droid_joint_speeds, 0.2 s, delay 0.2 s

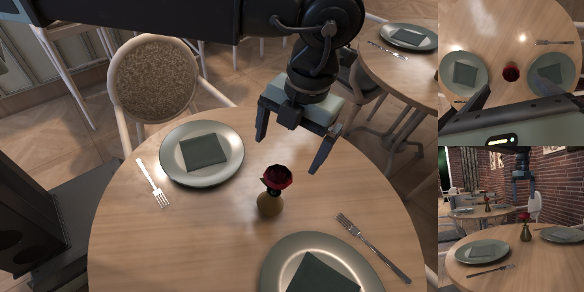R joints 52 278 0 -90 -66, 540 -628 976, 0 0 -100, 24 -97 0, 110. Torso joints 732. Camera 265 -803 1359, 35 53 -77, 82 -57 -2

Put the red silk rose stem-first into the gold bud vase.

[0.00, 0.000, 0.00, 0.00, 0.00, 0.00, 0.000]
